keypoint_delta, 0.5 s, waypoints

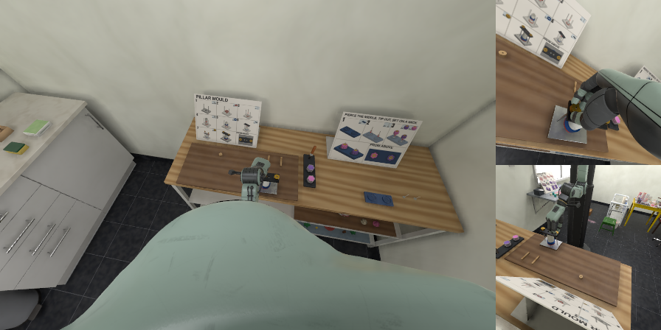R 49 831 447, 2 100 4, 39 -5 92, 13, tips 18 40 148, 31 74 150, 8 71 149, -14 51 68. Camera 979, 0 85 52, 100 0 0

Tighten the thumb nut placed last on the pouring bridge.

R497503503502498514505500481t502507498i499496499m500498499r500499500
